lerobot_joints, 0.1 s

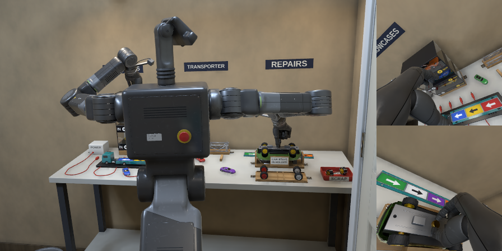R joints 69 82 -85 105 48 -53 65, 449 -481 103, 0 1 -100, 90 -44 0, 5, tips 15 32 124, 16 59 125, 7 45 63, -10 41 57, -22 42 51. L joints 83 43 -49 112 63 -107 53, 474 194 366, 0 0 -100, -100 0 0, 96, tips 15 12 123, 21 -106 124, 4 -106 125, -13 -107 122, -28 -104 102. Torso joints 327. Base. Camera -1241 -144 669, 96 6 -26, 5 -100 -5
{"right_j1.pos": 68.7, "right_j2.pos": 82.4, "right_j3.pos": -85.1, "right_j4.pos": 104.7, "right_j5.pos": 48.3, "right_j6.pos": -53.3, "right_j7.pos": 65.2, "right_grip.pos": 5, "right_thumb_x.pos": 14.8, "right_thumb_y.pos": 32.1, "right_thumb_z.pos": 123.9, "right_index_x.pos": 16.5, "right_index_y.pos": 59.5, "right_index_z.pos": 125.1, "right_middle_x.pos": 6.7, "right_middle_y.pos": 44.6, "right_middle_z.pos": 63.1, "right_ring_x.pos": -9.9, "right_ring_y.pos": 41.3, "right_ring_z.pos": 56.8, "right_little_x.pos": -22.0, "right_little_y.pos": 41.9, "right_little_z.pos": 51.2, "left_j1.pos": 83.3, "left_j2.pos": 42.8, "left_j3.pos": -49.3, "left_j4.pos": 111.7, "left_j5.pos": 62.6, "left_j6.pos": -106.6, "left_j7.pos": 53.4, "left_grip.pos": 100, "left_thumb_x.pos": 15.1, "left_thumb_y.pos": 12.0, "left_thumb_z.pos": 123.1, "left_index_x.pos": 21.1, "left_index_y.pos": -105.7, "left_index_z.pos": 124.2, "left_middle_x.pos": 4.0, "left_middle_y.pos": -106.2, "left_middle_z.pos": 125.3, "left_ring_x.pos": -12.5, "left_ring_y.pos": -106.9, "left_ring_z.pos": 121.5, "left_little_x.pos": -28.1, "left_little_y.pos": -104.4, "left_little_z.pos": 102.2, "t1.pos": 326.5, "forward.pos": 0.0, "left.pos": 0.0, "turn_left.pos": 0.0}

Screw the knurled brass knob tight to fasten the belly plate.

{"right_j1.pos": 72.0, "right_j2.pos": 75.2, "right_j3.pos": -87.0, "right_j4.pos": 104.1, "right_j5.pos": 43.5, "right_j6.pos": -75.2, "right_j7.pos": 93.3, "right_grip.pos": 0, "right_thumb_x.pos": 17.9, "right_thumb_y.pos": 43.4, "right_thumb_z.pos": 120.8, "right_index_x.pos": 17.7, "right_index_y.pos": 49.6, "right_index_z.pos": 122.0, "right_middle_x.pos": 6.7, "right_middle_y.pos": 44.6, "right_middle_z.pos": 63.0, "right_ring_x.pos": -9.9, "right_ring_y.pos": 42.6, "right_ring_z.pos": 56.0, "right_little_x.pos": -21.7, "right_little_y.pos": 42.3, "right_little_z.pos": 50.8, "left_j1.pos": 83.3, "left_j2.pos": 42.8, "left_j3.pos": -49.3, "left_j4.pos": 111.7, "left_j5.pos": 62.6, "left_j6.pos": -106.6, "left_j7.pos": 53.4, "left_grip.pos": 100, "left_thumb_x.pos": 15.1, "left_thumb_y.pos": 12.0, "left_thumb_z.pos": 123.1, "left_index_x.pos": 21.1, "left_index_y.pos": -105.7, "left_index_z.pos": 124.2, "left_middle_x.pos": 4.0, "left_middle_y.pos": -106.2, "left_middle_z.pos": 125.3, "left_ring_x.pos": -12.5, "left_ring_y.pos": -106.9, "left_ring_z.pos": 121.5, "left_little_x.pos": -28.1, "left_little_y.pos": -104.4, "left_little_z.pos": 102.2, "t1.pos": 326.6, "forward.pos": 0.1, "left.pos": -0.1, "turn_left.pos": 0.0}
